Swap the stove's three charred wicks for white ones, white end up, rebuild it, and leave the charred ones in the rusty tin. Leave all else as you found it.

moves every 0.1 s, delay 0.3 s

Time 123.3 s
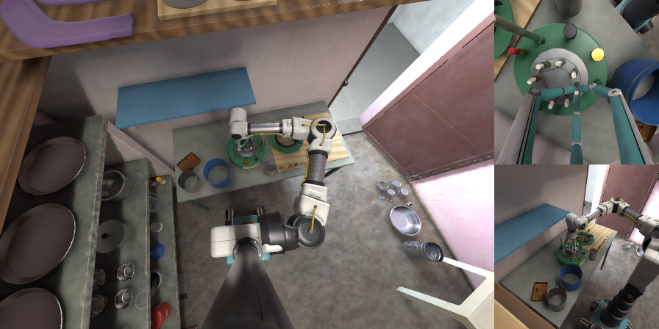C569 R488735367500600500408500460004t500491698i507504699m492504699e574648338

R499498499t500502499i497498499m503498499
Rt500499500i501500500m499500500
R499497499t500499500i501501500m499501500
R499496499t500498500i501501500m498501500
R499489499t500498500i502501500m498501500e501492499
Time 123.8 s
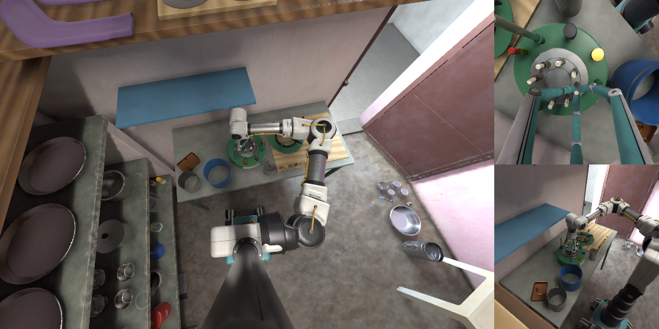C569 R488735367500600500408500460005t500491699i508504699m492504699e574648338

R500482500t500494500i506503500m495503500
R504478507502500500500t500494500i506504500m495503500
R510480516504500501500i505503500m496503500
R517483528507500501500m498502500
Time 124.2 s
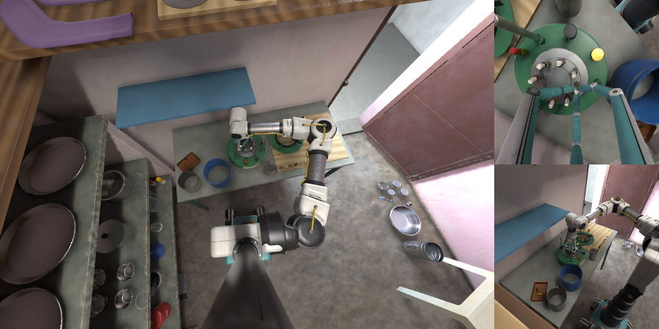C569 R488733368500600500408500460010t500488699i510505699m490506699e574646338

R522486536508500502500m499501500
R522491536508500501500
R519496533507500501500t500499500
R512505521505500501500e507503498
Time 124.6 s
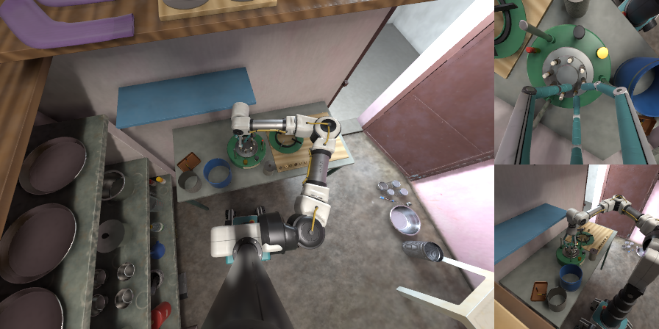C569 R492727375499600505408501460022t500483699i515509699m485509699e578644337

R506512511
R502511503502500500500
hold
hold
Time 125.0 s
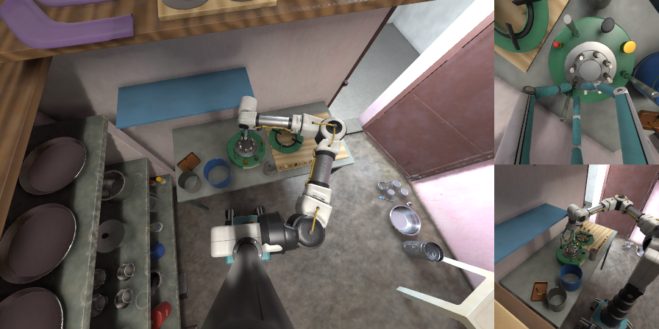C569 R498726386497599512408502460023t500482699i515509699m485509699e582644335

hold
R498506498
R498512498
R499516497
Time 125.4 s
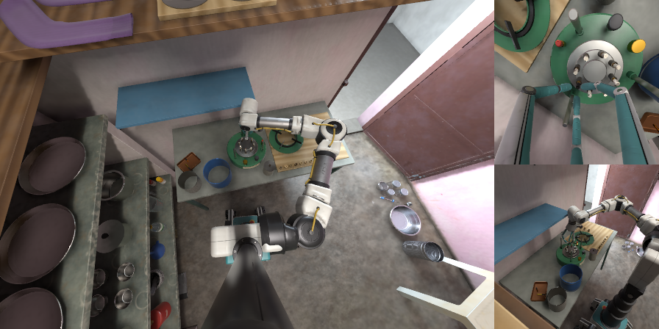C569 R498729387497599514408503460023t500482699i515509699m485509699e582645335

R499514497t500501500i498499500m502499500
R499510497t500507500i496498500m504498500
R499505499t500509500
Rt500503500i496498500m503498500
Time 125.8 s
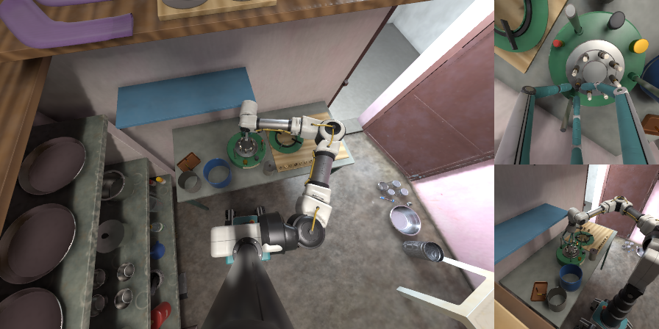C569 R498732386497599514408503460023t500482699i515509699m485509699e581647336

R499500499t500503500i496498500m503498500
Ri496498500m503498500
Rt500502500i497498499m502498499
Rt500506498i492495497m508495497
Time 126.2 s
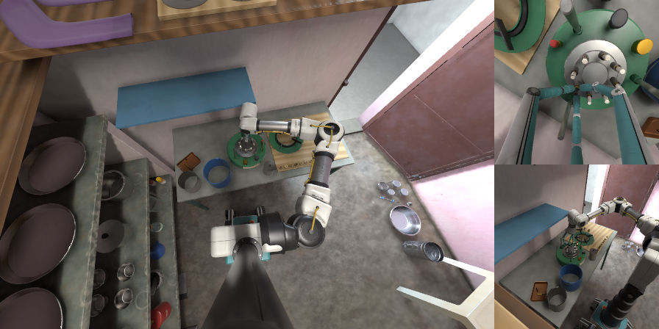C569 R498735386497599514408503460012t500488699i511506699m489507699e581648336

R499497499t500507497i492495496m509495496
R499487499t500506499i494497498m507496498
R499475499t500506498i493496497m508495497
R497465498
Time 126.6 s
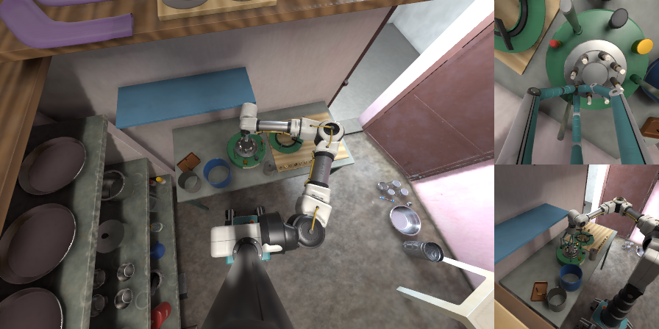C569 R498735386497599514408503460005t500491699i507504699m491505699e582648336

R492462496501500501500e500481499
R478466492502501502500e492483501
R462472488502502504500m509494497e481486505
R447481484503502504500t500506498i492495497
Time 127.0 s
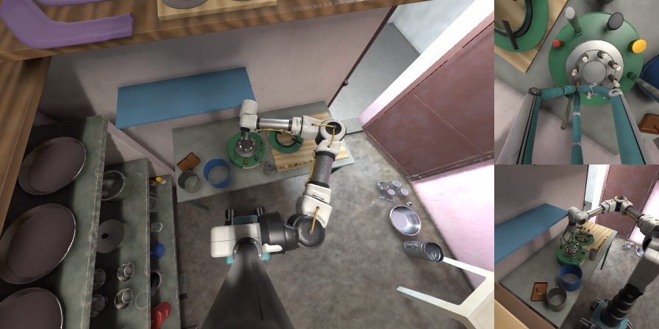C569 R498729386497599514408503460005t500492698i507504698m492505699e582645335

R439488482503502505500
R435495481504502505500t500507498m509494496
R434500480504502506500
R435504480504502505500i491495496e458504509
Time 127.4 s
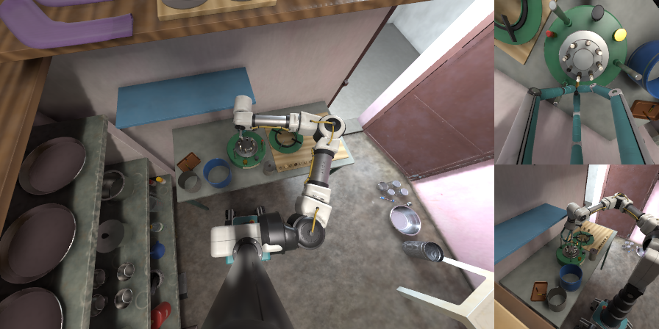C569 R487719383494598516408500462004t500491698i507504698m492505699e576640337

R435507480504502505500m510494496
R435509480504502505500t500508497
R436512480504502506500i490495496m510493495
R436514481504502506500m511493495e455513501
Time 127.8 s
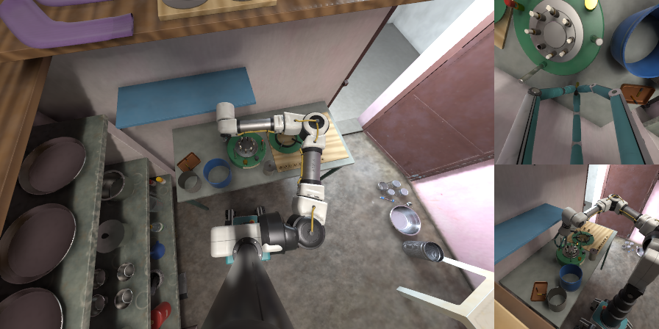C569 R461718376488597522407496464004t500492699i507504698m492505699e557641341

R437517481504502506500e452514499
R437520481504502506500t500508497i490494496
R439523481504502506500
R441527482504502506500
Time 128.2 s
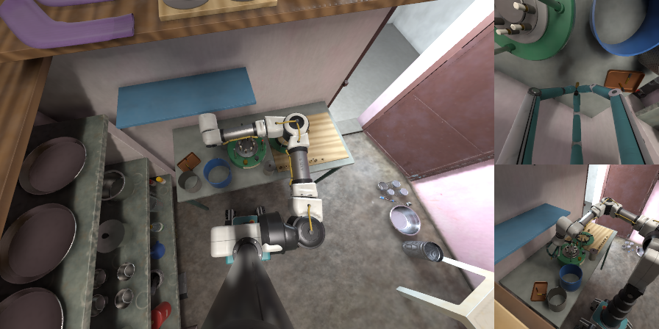C569 R439723369482595526406492467004t500492698i507504698m492505699e540646341

R443532482504502506500
R447539483504502505500e456529487
R453544485504502505500e460531485
R466547489504502505500e471533487
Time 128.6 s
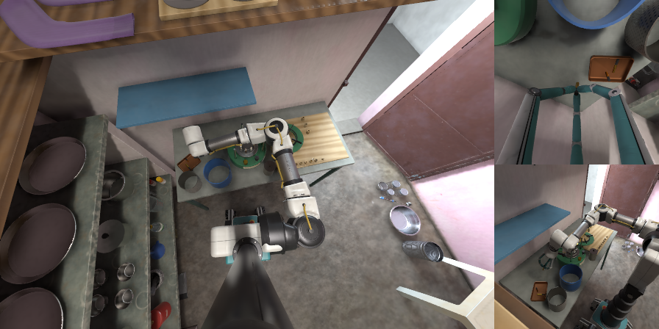C569 R420730364477593530406487468004t500492698i507504698m492505699e527651340

R479547492504502505500e482535489
R490540496e493528493
R496530498
R499517499
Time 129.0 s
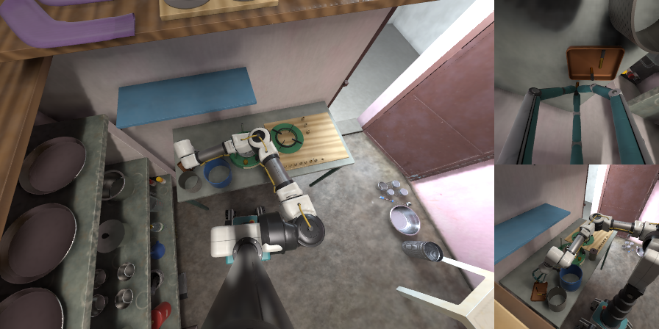C569 R402747359473590535406483471004t500492698i507504698m492505699e512665334

hold
R501501499
hold
hold
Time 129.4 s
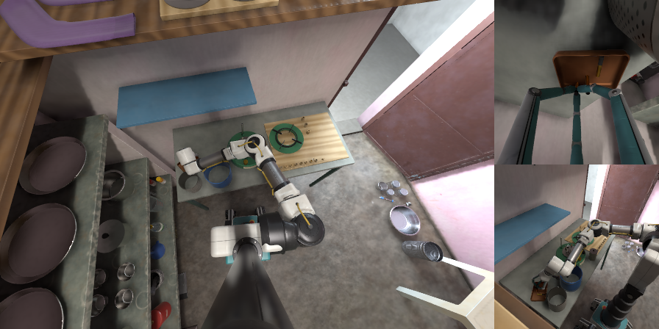C569 R401757359471588537406481471004t500492698i507504698m492505699e511670332

R500499499
hold
R500499499
hold
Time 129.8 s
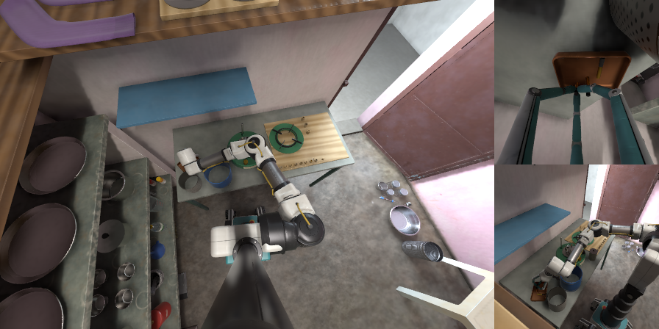C569 R401758359471588537406481471004t500492698i507504698m492505699e511671332

R501500499
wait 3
R500498499t500506498i492496497m509494497
R500497499t500502499i497499499m503498499
Rt500499500i501500500m499500500
R500496499t500499500i501500500m499501500
R499487499t500498500i502501500m499501500
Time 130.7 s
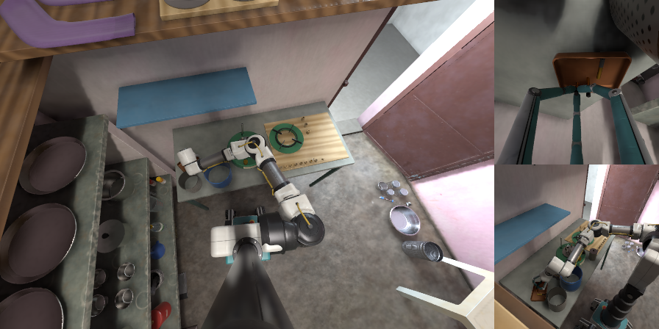C569 R401758359471588537406481471004t500492698i507504698m492505699e511671333

R499474499t500498500i502501500m498501500
R499458499t500494500i506503500m495502500
R500446499t500497500i504502500m497501500e503468505
R500439499t500495501i505503501m496502500e504464505
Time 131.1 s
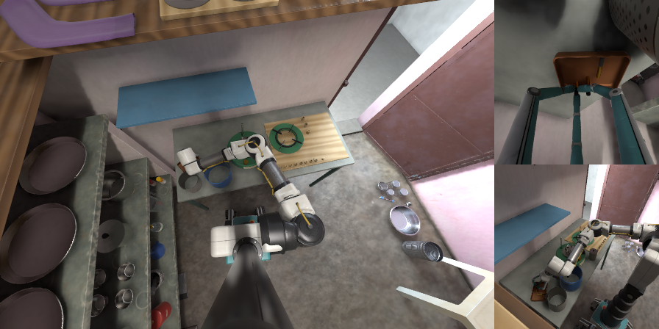C569 R401755359471588537406481471009t500489698i509505699m490506699e511669333

R501437499t500497501e504463504
R508443500499500499500
R519449503499499498500i501501500
R536459506498499498500t500499500
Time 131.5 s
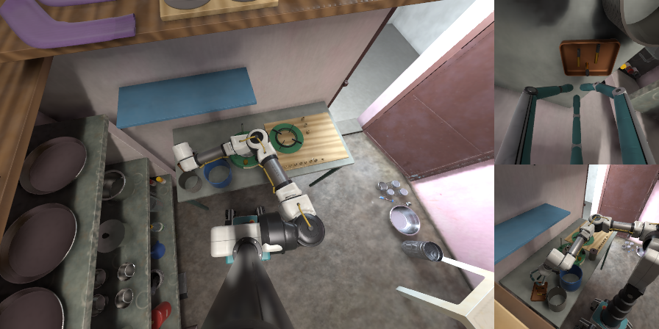C569 R401737359471588537406481471019t500484699i514508699m486508699e513657335

R549466508498499497500
R559474509498499497500e554482512
R563480508498499497500e557484510
R565486507498499497500e559487507
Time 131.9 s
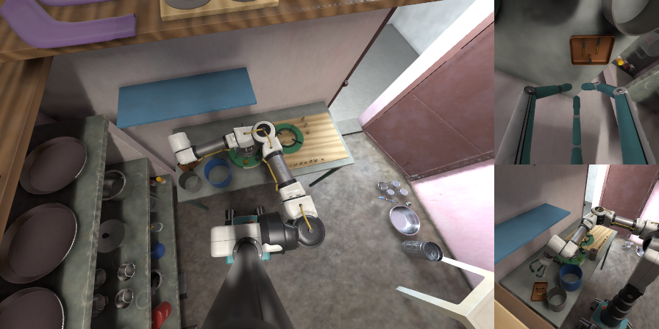C569 R407722360472589536406482470023t500482699i515509700m485509699e519650337

R565489507498499497500
R565490506498499497500
R565495504498499497500
R565496504498499496500e559495494
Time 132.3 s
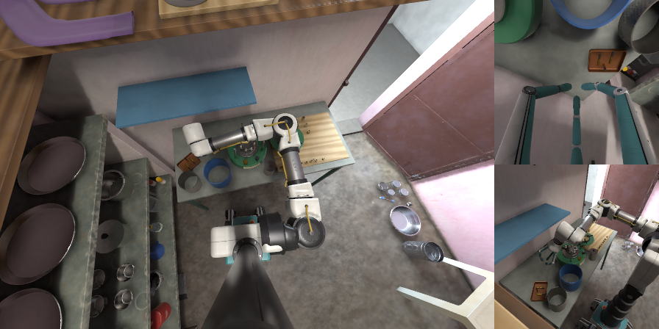C569 R431713363474591533406485469023t500482699i515509700m484509699e544642341

R565497504498499496500e560494491
R565497502498499496500e558495487
R565499501497499497500e560499484
R565500501497499497500e558500480
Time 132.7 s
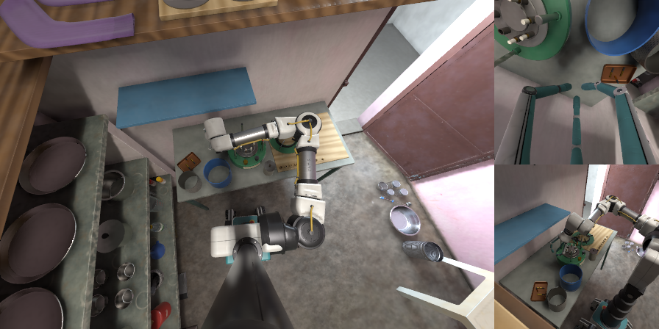C569 R454711366477592531406487468023t500482699i515509700m484509699e565641340

R565500501498499497500
R565503499498499496500
R565501499498499496500
R565503498498499496500
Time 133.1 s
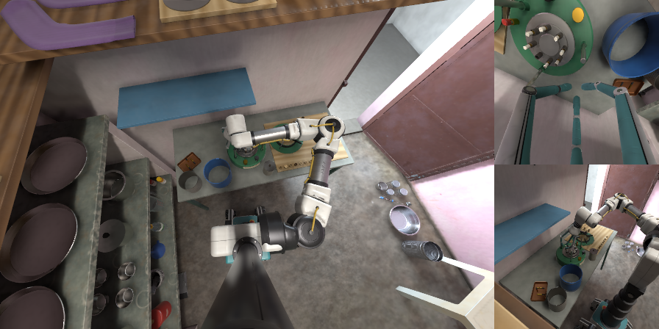C569 R478712367479594528406489467023t500482699i515509700m484509699e586641334

R565504498498499497500e550502465
R565505497498499497500
R564505497498499497500
R564506495498499497500
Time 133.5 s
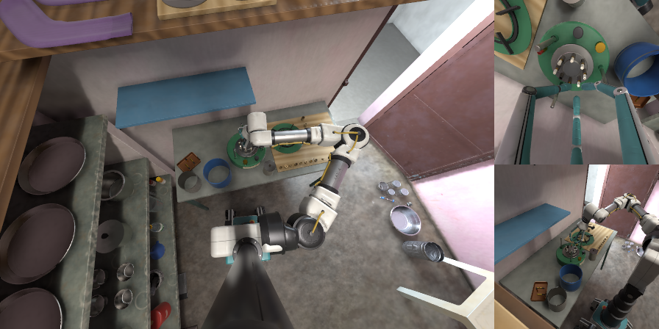C569 R498712367482595526406491466023t500482699i515509700m484509699e600642326

R564507496498499496500
R565508495498499496500
R564509494498499496500
R564510493498499497500
